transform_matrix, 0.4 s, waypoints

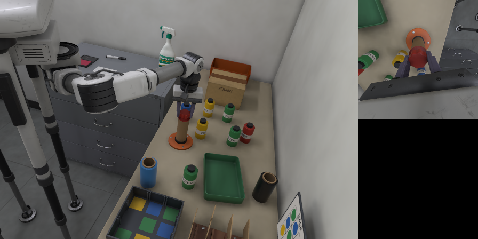R 679 -155 151, 0 -1 -100, -96 29 0, 41. Base. Camera 366 -893 742, 29 74 -61, 95 -29 11
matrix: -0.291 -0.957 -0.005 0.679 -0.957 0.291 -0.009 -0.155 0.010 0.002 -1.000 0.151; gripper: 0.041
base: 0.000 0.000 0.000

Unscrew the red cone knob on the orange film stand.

matrix: 0.543 -0.840 0.003 0.680 -0.840 -0.543 -0.010 -0.155 0.010 0.003 -1.000 0.151; gripper: 0.032
